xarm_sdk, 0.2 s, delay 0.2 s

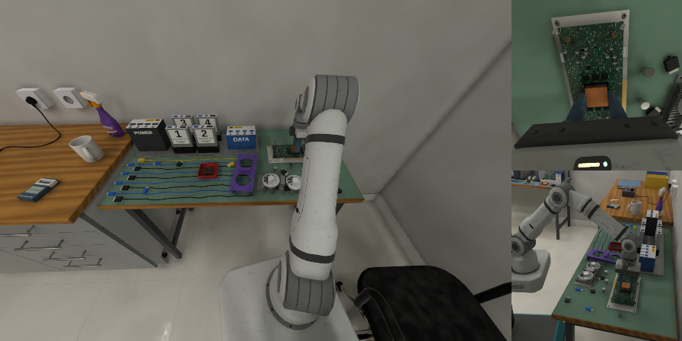R 615 -231 47, 0 0 -100, -98 21 0, 39. Camera 2 131 590, 67 -17 -72, -24 -97 0
arm.set_servo_cartesian([615.3, -231.1, 47.1, -179.9, 0.0, -102.0])
arm.set_gripper_position(302)

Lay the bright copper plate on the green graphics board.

arm.set_servo_cartesian([615.3, -230.4, 38.8, -179.9, 0.0, -102.0])
arm.set_gripper_position(229)
